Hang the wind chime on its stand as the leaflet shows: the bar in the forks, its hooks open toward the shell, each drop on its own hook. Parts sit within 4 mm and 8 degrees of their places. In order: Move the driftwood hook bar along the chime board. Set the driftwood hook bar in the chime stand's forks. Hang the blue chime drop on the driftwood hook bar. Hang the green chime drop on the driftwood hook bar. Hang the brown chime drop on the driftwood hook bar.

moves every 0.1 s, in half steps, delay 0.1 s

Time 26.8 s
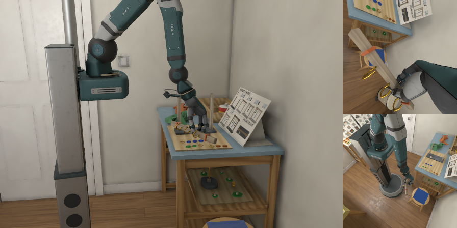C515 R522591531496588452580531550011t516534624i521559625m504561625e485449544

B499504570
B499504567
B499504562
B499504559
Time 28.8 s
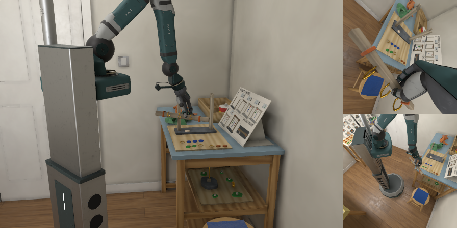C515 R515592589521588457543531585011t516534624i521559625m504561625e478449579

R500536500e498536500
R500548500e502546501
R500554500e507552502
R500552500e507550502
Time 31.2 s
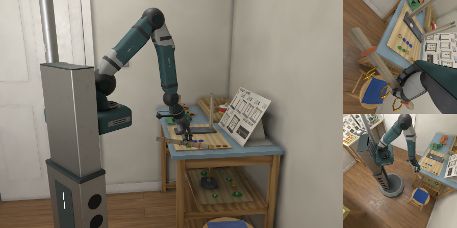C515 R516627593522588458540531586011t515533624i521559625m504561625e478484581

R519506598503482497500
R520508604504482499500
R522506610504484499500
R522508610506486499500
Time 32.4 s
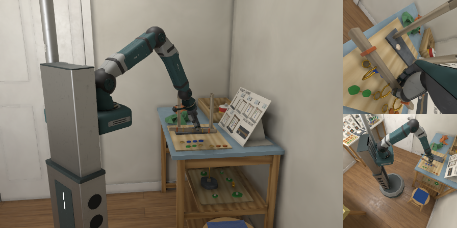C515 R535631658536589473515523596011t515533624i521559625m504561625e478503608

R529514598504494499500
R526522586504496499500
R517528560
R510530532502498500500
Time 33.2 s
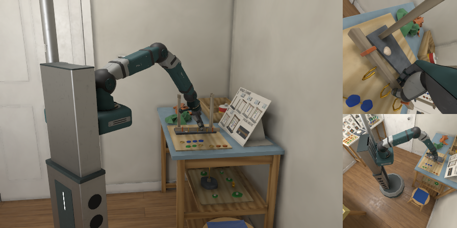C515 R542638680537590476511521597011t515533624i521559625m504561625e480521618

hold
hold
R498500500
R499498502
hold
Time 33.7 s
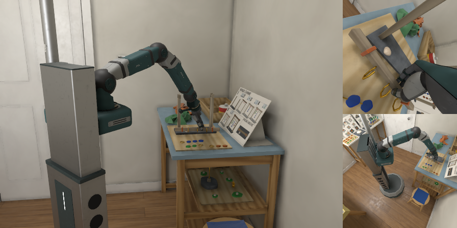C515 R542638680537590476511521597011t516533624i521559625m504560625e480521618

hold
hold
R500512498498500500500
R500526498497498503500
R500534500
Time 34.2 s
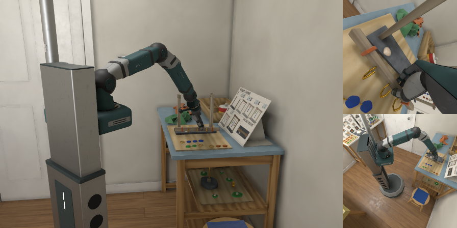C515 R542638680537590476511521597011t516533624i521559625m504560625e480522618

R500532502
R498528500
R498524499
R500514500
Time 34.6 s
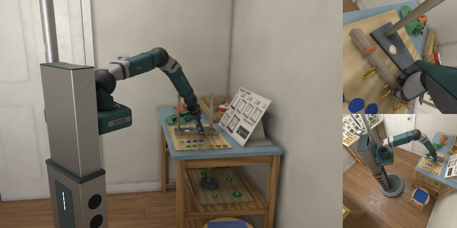C515 R542645680537590475510523597011t516533624i521559625m504560625e481527619

hold
hold
hold
R498500500500500500500t500507498i500495498m500497498
Rt499500500i500499500m500499500
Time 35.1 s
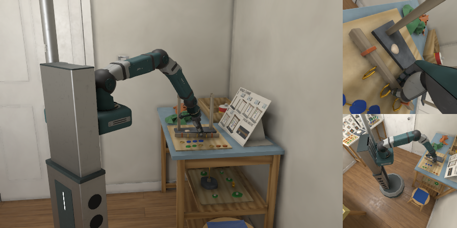C515 R542647680537590475510523597011t516533624i521559625m504560625e482529620

Rt500498500i500502500m500502500
Rt500496500i500504500m500504500
Rt500491500i500511500m500511500
Rt500491500i500510500
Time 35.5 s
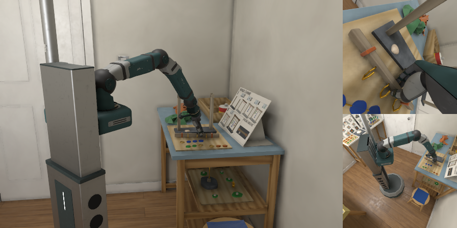C515 R542647680537590475510523597015t515531625i521561625m504562625e482529620

Rt500494500m500506500
hold
hold
hold
R500490500
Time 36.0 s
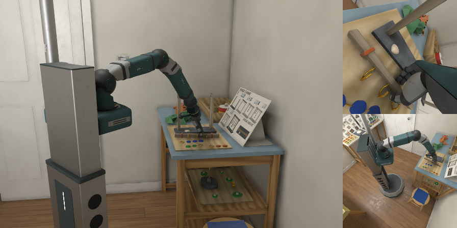C515 R542647680537590475510523597034t515522624i521571625m504571625e482529620

R500470500
R500450500
R500436500
R502446500
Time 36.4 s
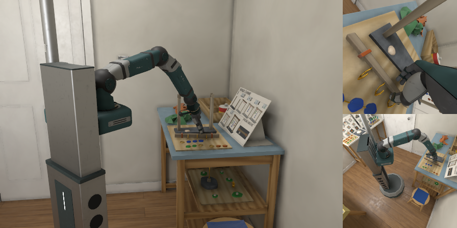C515 R542642680537590475510523597034t515522624i521571625m504571625e481524619

R502472500
hold
hold
hold
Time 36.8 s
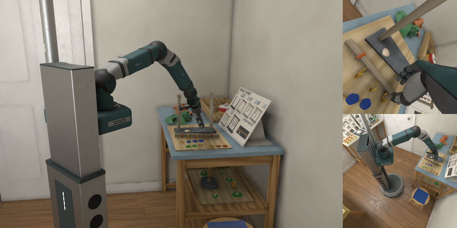C515 R542635680537590475510523597034t515522624i521571625m504571625e480519618

R496484499503498497500
R489472499506496492500
R479478497511490485500
R470494495515486478500
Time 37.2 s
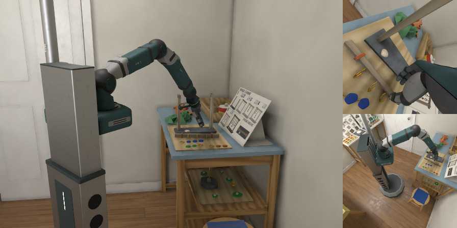C515 R541632680539589477509520597034t515522624i521571625m504571625e479516617

R466502494520484472500
R465504492519484470500
R467508494519486470500
R470518495518488473500
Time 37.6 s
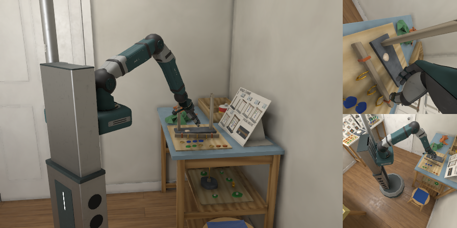C515 R535631680557582493502507600034t515522624i521571625m504571625e475511617

R479532497512492481500
R489538497506496490500
R496528499
hold
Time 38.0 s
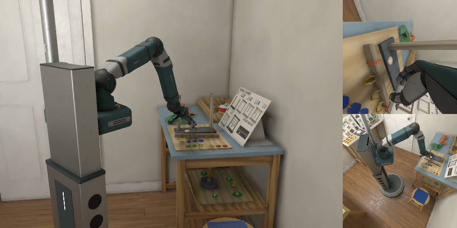C515 R531635679568573504496499600034t515522624i521571625m504571625e475516619

hold
hold
R500524500
R500548500498500500500
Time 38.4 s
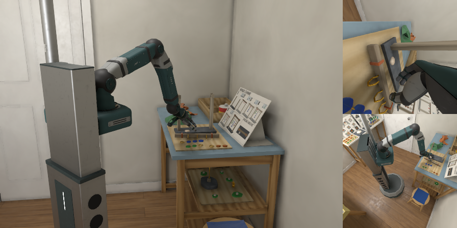C515 R531637679568573504496498600034t515522624i521571625m504571625e476517620

R500556500
R500548500
R500528500
hold
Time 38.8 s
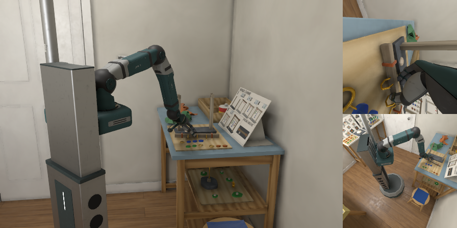C515 R531647679568573503496499600034t515522624i521571625m504571625e477525622

hold
Rt500506500i500496500m500496500
hold
Rt500506500i500496500m500495500
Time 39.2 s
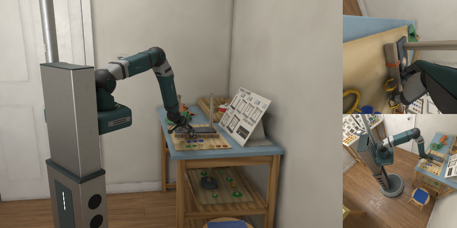C515 R531649679568573504496499600029t515525625i521569625m504569625e478526622

Rt500505500i500496500m500495500
Rt500504500i500496500m500495500
Rt500504500i500496500m500495500
Rt500504500i500496500m500495500
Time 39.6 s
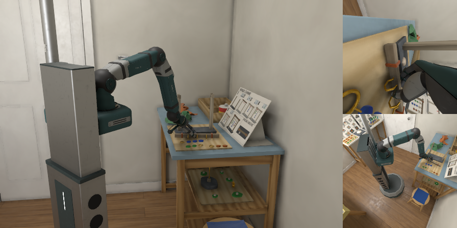C515 R531649679568573504496499600018t516531624i521564625m504563625e478526622

Rt500504500i500496500m500495500
Rt499500500i500496500m501500500
Ri500495500m500501500
Rt500507498i500497499m500497499
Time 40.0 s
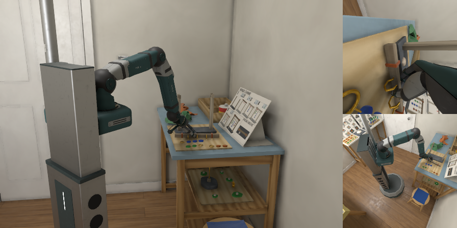C515 R531648679568573504496499600014t515532625i521561626m504561626e478526622

Rt501514496i499495498m500495498
Rt502519494i499492497m500494498
Ri499491497
Rm500494498
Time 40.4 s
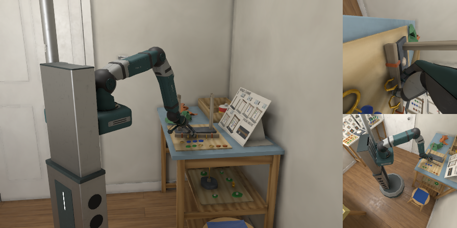C515 R531649679568573504496499600011t515534624i521560625m504560625e478526622

Rt502516495
hold
R500498500
R500482500
R498460500502500500500
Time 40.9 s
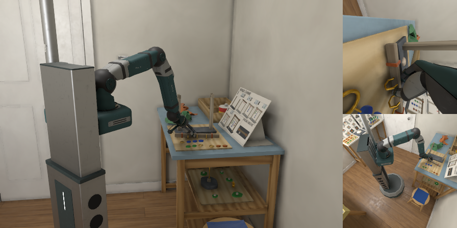C515 R531648679568573504496499600011t516534624i521560625m504560625e478526622

R496434501512504499500
R492418500520508499500
R490414501529510499500
R490420502535510499500
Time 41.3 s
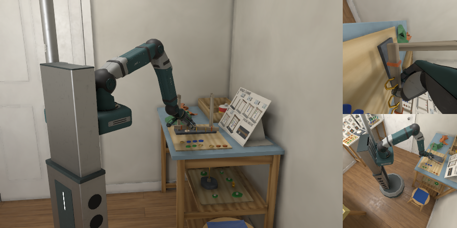C515 R530636680569572507498491600011t516534624i521560625m504560626e475517620

R490426502537510499500
R490430502537508499500
R493432504537508499500t500515494
R493436506537506501500
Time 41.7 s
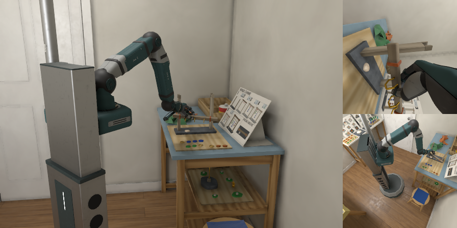C515 R527618681570568522506464593011t516534624i521560625m504560626e473509618

R495438505537506499500
R496440507537504499500
R498442509539502498500
R499446511539502498500
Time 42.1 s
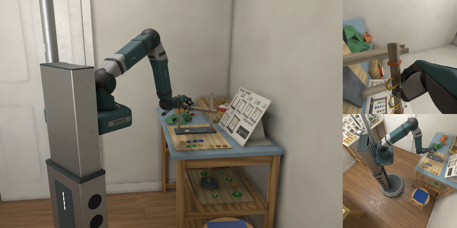C515 R526605683571560537509440580011t515534624i521560625m504560626e471505616

R501450512539500498500
R502452516538498496500
R505456519538498496500
R505462521536496497500
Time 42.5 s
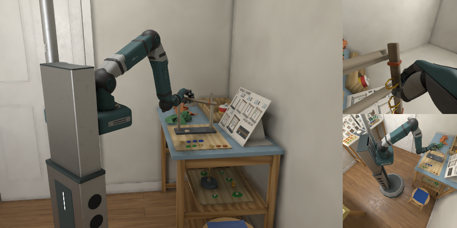C515 R526594687572546552507420560011t515534624i521560625m504560626e472506617

R506464525538494496500
R505468528538492496500
R506472532536492497500
R506476533536490497500
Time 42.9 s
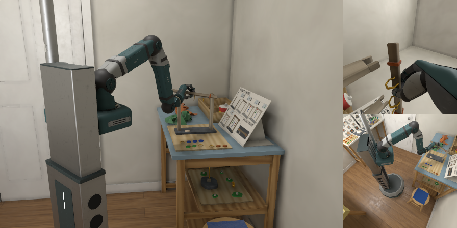C515 R528586692570529565504407537011t515534624i521560625m504560626e473512620

R507482537536490497500
R508488539536488497500
R508494539534488496500
R507502535530488497500
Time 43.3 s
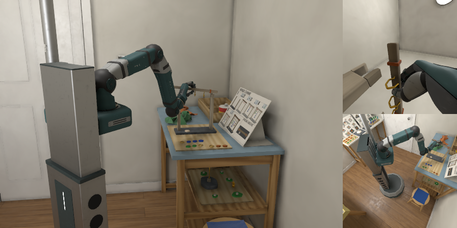C515 R529582700565512575500401515011t515534624i521560625m504560626e475523624

R504516526522490497500
R502524516514494499500t500515496i500490496m501494497
R500518506
hold
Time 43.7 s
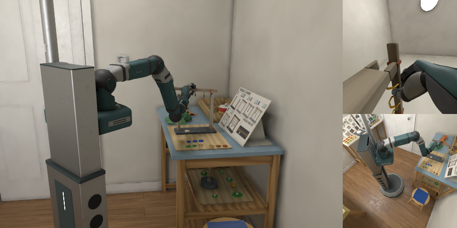C515 R530584706560497580497400498011t515534624i521560625m504559625e476537626

R500498500
R500498500500500500500
R500502500
R500512500i500492498
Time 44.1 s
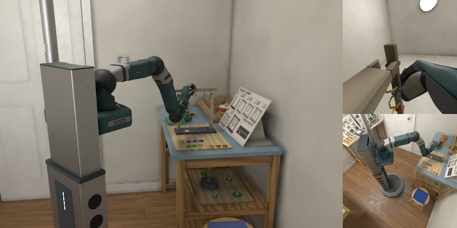C515 R530585706560496580497400498011t515533625i521559625m505559625e476538627

R502524500
R502532500
R502532500
R500532500
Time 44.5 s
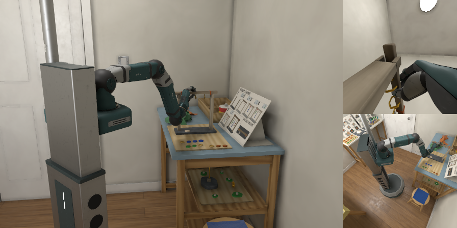C515 R530590706560496580497400497011t515533625i522559625m505559625e476542627

R500528500
R500520500
hold
Rt502515495i499491496
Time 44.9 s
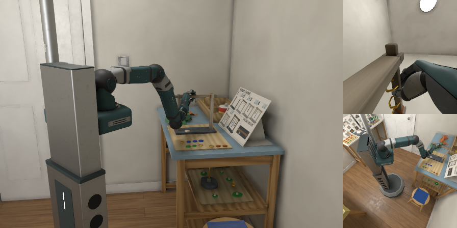C515 R530595706560496580497400497011t515534625i522560626m505560625e476548627

hold
Rt501512496i499493497m500495498
Rt500504499i500498500m500498500
Rt500499500i500501501m500501500
Rt500497500i500503500m500503500
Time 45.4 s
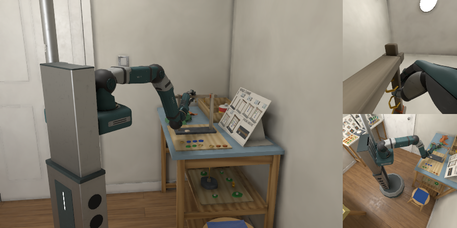C515 R530595706560496580497400498012t515533625i521560625m505560625e476548627

Rt500495500i500505500m500505500
Rt500491500i500509500m500510500
Rt500493500i500507500m500507500
Rt500496500
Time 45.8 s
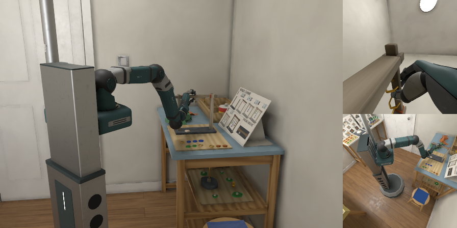C515 R530595706560496580497400498023t515527625i522565626m505566626e476548627

hold
Rt500501500
R499500496t500496500i500505500m500505500
R500500485
R503500472500502500500
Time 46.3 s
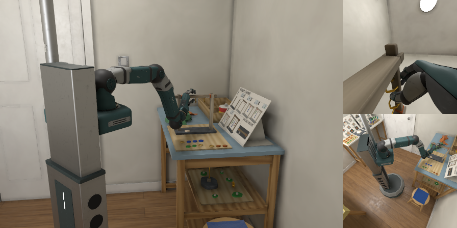C515 R530595706560496580497400498031t515524625i522570625m505570625e476548627

R507500455500504500500
R509498444500506500500
R509498446502506500500
R507500455502506500500
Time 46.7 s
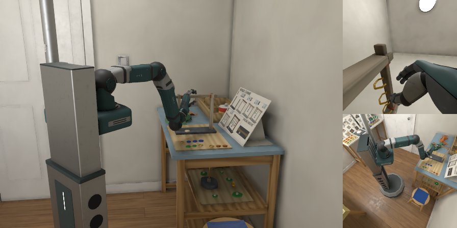C515 R531595697563497578498400498039t514520625i522574625m505574625e478544625

R506500474
R503500489
hold
hold
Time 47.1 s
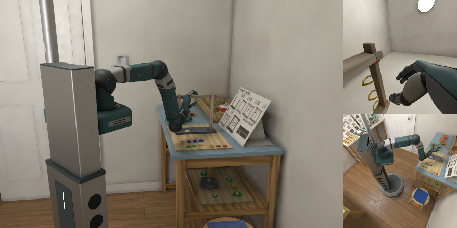C515 R532595691564496576498400497039t514520625i522574625m505575625e480543624

hold
Rt501496500i499505501m500496498
Rt500487501i497515502m500483487
Rt500476500i495524500m501471467
Rt500475499i495523498m501476459
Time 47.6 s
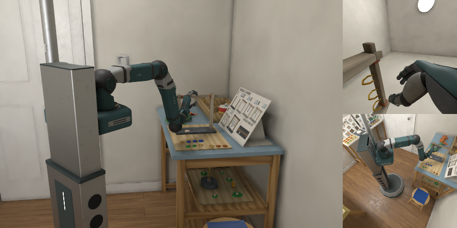C515 R532595691564496576498400497044t515515625i521581627m504568621e480543623

Rt501480497i497516496m502488465
Rm501497485
Rm500499493
Rm500500497
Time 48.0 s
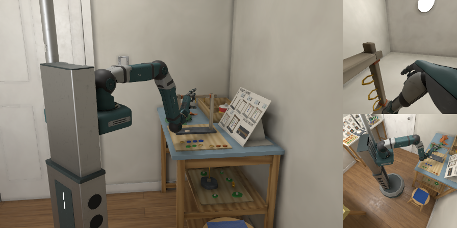C515 R532595691564496576498400497070t515489623i516604624m506544578e480543623

Rm500500497
R500502498496502501500t499516501i499483500
R499506494491504504500t499517499i499481496
R498514490481504507500t500515497i500483492
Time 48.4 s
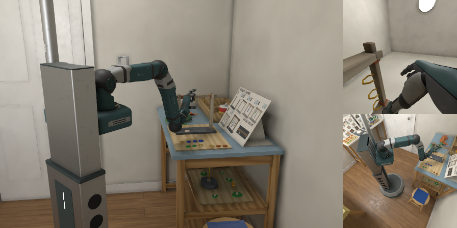C515 R532595691565497576498400498066t515491624i516601624m506543575e480543623

R499520486474506511500t500510491i501487484
R498524482470508512500t501511485i501489488
R497526480466508513500t501511486i501490492
R497528480464508513500t501511491i500497498
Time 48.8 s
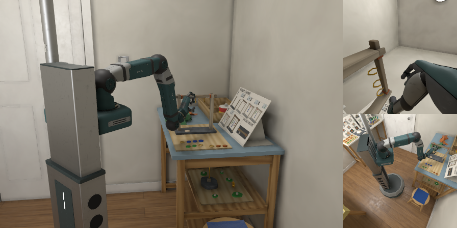C515 R532600687568517571506402517031t516513612i516576608m506543575e480535623

R497530480462506514500t500506498
R497530480462506512500t500502499i501496499m500500499
R499530480462506512500t500501499i500496500
R501530479462504514500t500502499
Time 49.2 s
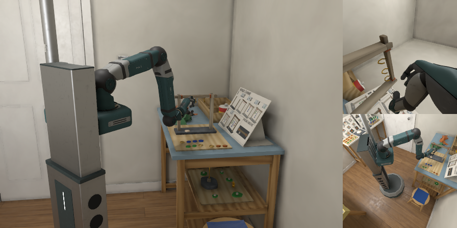C515 R531607683569541560516411542022t516520607i517572607m506543574e479526621

R501530479462504514500t501503500
R501530479462502514500t500501500i500498500
R501530479462502514500t501503499i501495499m500500498
R502532477462500514500t500501500i500499500m500500501
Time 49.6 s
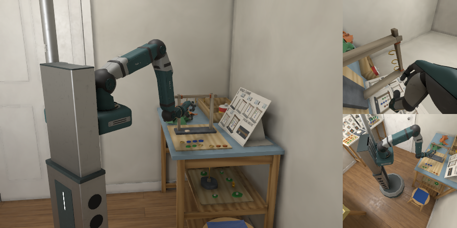C515 R531615678565561545525427564018t517523606i517569607m506543574e478517618

R502532477462500514500i500502500m500500501
R504534476462500514500
R505534478462498514500
R505536478465498515500
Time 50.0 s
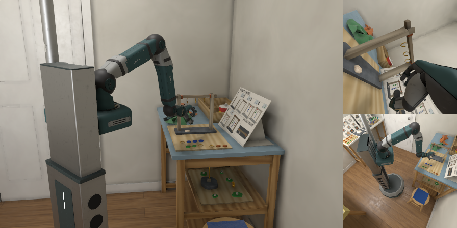C515 R531622673559575529530446579017t517524606i517569607m506543574e478511615

R506536476465498515500
R506538474463496516500
R506540474463494516500
R506546476465494517500
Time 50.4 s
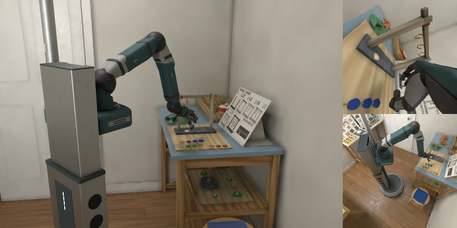C515 R532630668550586509533472590018t517524606i517570607m506543574e478509613

R506554476467494517500
R507556480474496513500
R505552486484496508500
R500538494
